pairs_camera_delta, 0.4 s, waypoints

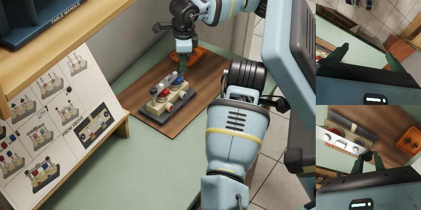R 80 -133 1502, 1 71 71, -2 -71 71, 30. L 175 92 1046, 1 70 71, -26 69 -68, 110. Base. Camera 1110, -1 -70 -71

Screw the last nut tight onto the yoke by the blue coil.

R: position x=+0 y=+0 z=-1 rotation rx=-0.2 ry=-24.7 rz=-24.9 | base forward=+0 left=+0 turn_left=+0.0
